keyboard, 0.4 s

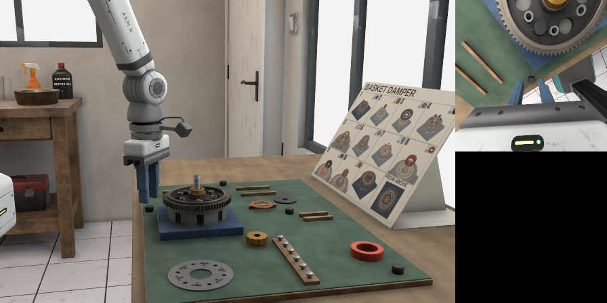R -164 286 922, 0 100 -1, -33 -1 -94, 31. Base. Camera 1155, 0 21 98, 100 0 0

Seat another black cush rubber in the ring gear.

> a1 f15 s1
